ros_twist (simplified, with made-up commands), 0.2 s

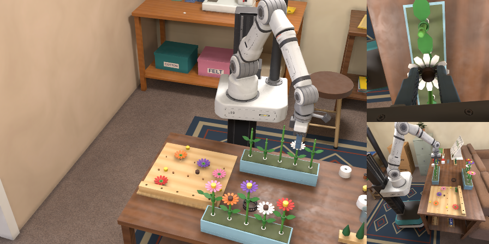R 509 251 178, 0 0 -100, 99 -15 0, 25. Base. Camera 1943 80 1279, -80 -16 -58, -18 98 -3

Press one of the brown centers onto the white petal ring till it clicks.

twist: {linear: {x: 0.000, y: 0.000, z: 0.027}, angular: {x: 0.00, y: 0.00, z: 0.00}}
gripper: {position: 0.025}
cmd_vel: {linear: {x: 0.000, y: 0.000}, angular: {z: 0.00}}
